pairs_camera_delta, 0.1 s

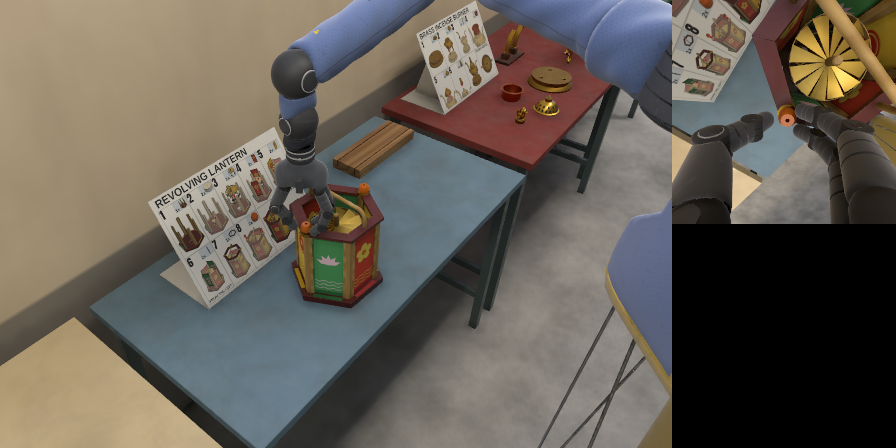R -72 -2 1280, 0 75 66, 100 4 -4, 26, tips 0 -25 176, 15 24 178, -15 24 178. Base. Camera 1078, 0 -76 -65

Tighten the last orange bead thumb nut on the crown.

position x=+1 y=+1 z=-1 rotation rx=-0.1 ry=-18.0 rz=-15.5 grip=-1 thumb thumb_x=+0 thumb_y=+0 thumb_z=+0 index index_x=+0 index_y=+0 index_z=+0 middle middle_x=+0 middle_y=+0 middle_z=+0 | base forward=+0 left=+0 turn_left=+0.0
